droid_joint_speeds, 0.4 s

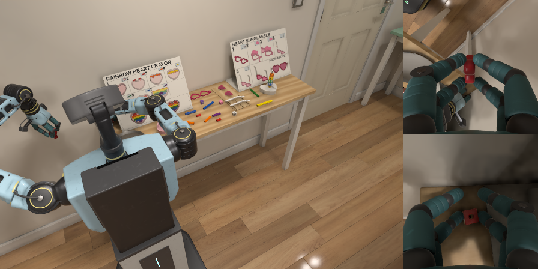R joints 88 5 -99 61 51 -72 158, 678 -38 30, 64 -19 -75, -9 -98 18, 17, tips 19 -17 131, 19 17 131, -19 17 132, -19 -18 131. L joints 131 53 -110 103 -65 88 93, 471 211 202, 13 -12 -98, 69 72 0, 8, tips 18 10 131, 19 -14 131, -19 -13 130, -19 11 131. Torso joints 545. Base. Camera -567 -2 923, 66 -32 -68, -47 -88 -4

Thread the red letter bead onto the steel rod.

[0.00, 0.00, 0.00, 0.00, 0.00, 0.00, 0.00, 1.00, 0.000, 0.028, -0.012, 0.000, -0.041, -0.020, 0.000, -0.045, -0.024, 0.000, 0.047, -0.024, 0.00, 0.00, 0.00, 0.00, 0.00, 0.00, 0.00, 1.00, 0.000, 0.000, 0.000, 0.000, 0.000, 0.000, 0.000, 0.000, 0.000, 0.000, 0.000, 0.000, 0.000, 0.000, 0.000, 0.000]
